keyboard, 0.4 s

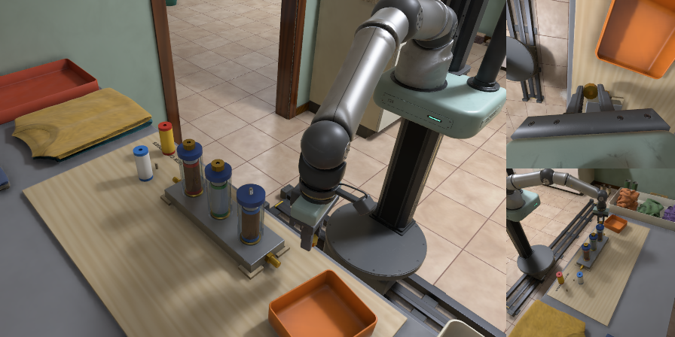R 120 588 517, 0 100 0, -56 0 -83, 25. Base. Camera 688, 1 63 78, 100 -1 0

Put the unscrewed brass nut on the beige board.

> f59 s1 e15 x9
